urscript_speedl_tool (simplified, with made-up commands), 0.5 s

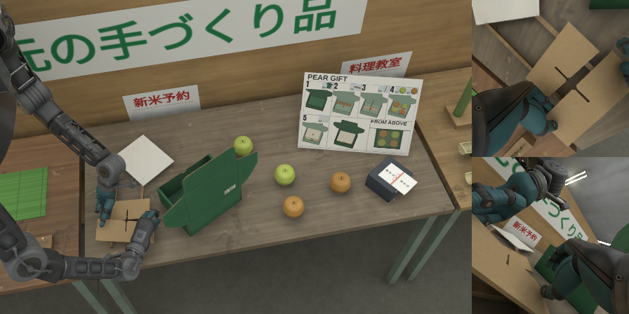R -345 1511 788, 23 74 63, 24 -67 70, 38, tips 14 21 124, 24 74 126, 6 74 125, -10 40 66. L -513 1486 779, -26 50 -82, 23 -80 -56, 3, tips 15 -35 124, 24 -54 126, 6 -52 124, -10 -40 62. Base. Camera 2349, -3 82 57, 100 4 0

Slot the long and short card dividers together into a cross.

right: speedl(in_tool([-0.001, 0.021, -0.024, 0.00, 0.00, 0.00]), a=5)
right: rq_move(139)
right: set_thumb([0.003, -0.003, 0.000])
right: set_index([0.000, 0.000, 0.000])
right: set_middle([0.000, 0.000, 0.000])
right: set_ring([0.000, 0.000, 0.000])
left: speedl(in_tool([0.000, 0.000, 0.000, 0.00, 0.00, 0.00]), a=5)
left: rq_move(255)
left: set_thumb([0.000, 0.000, 0.000])
left: set_index([0.000, 0.000, 0.000])
left: set_middle([0.000, 0.000, 0.000])
left: set_ring([0.000, -0.003, -0.009])
set_base([0.000, 0.000, 0.000])
